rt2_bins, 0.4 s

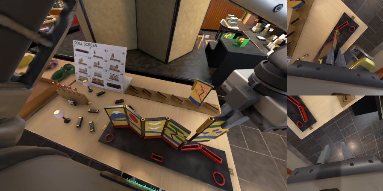R 389 -431 262, 0 0 -100, 94 -35 0, 36. L 285 -148 277, 0 0 -100, -94 -34 0, 9. Base. Head 16 48. Camera 116 22 506, 64 18 -74, 28 -96 0

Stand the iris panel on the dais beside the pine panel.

0 128 128 128 128 128 128 171 127 131 91 126 127 126 255 128 128 128 128 128
